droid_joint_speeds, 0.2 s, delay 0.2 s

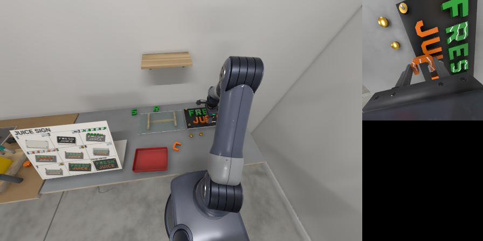R joints 15 46 85 0 48 77, 520 -121 87, 0 0 -100, 100 -2 0, 55. Torso joints 590. Base. Head -8 52. Camera 16 143 749, 61 -9 -79, -14 -99 0

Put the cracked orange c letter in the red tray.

[-0.43, -0.27, 0.55, -0.03, -0.30, 0.50, 0.56, 0.000, 0.000, 0.000, 0.00, 0.00, 0.00]
